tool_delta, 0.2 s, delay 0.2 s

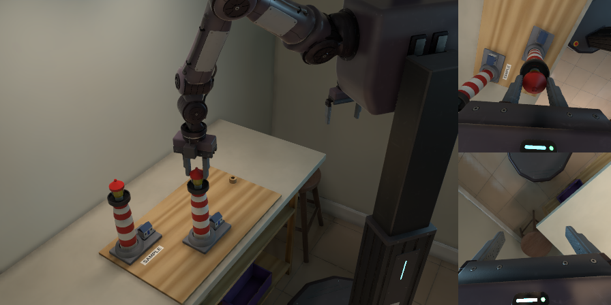R 401 806 1407, 0 100 0, -96 0 -30, 110. L -107 741 995, 0 100 0, 96 0 -29, 42. Base. Camera 1021, -1 56 83, 100 2 0

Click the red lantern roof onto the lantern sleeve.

R500500500 L500500502500500500487 B500500500
